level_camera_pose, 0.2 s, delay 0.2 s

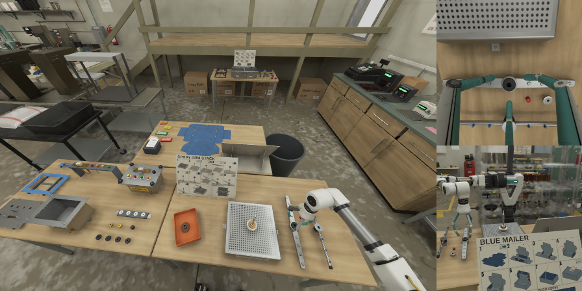R 442 910 309, 0 100 0, 60 0 80, 76, tips 0 -44 199, 38 22 199, -38 22 199. Base. Camera 981, 0 68 73, 100 1 0
R610728327500600500560500580076t500500500i500500500m500500500 B500500500

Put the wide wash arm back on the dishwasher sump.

R610738327500600500561500579076
